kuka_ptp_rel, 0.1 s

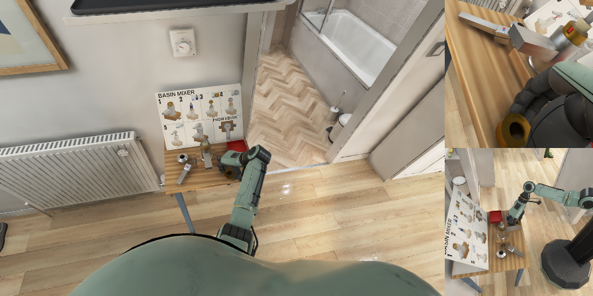R joints 48 20 71 35 -78 -72, 535 -323 870, 0 0 -100, 93 36 0, 45, tips 19 24 148, 32 88 150, 8 88 150, -14 52 68. Torso joints 785. Camera 95 -37 1758, 53 -30 -80, -49 -87 0

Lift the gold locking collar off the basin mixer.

GRIP(59.0)
SET_thumb({thumb_x 0.0, thumb_y -3.3, thumb_z -0.2})
SET_index({index_x -0.5, index_y 3.0, index_z 0.0})
SET_middle({middle_x 0.0, middle_y 2.9, middle_z 0.0})
SET_ring({ring_x 0.0, ring_y -0.5, ring_z 3.0})
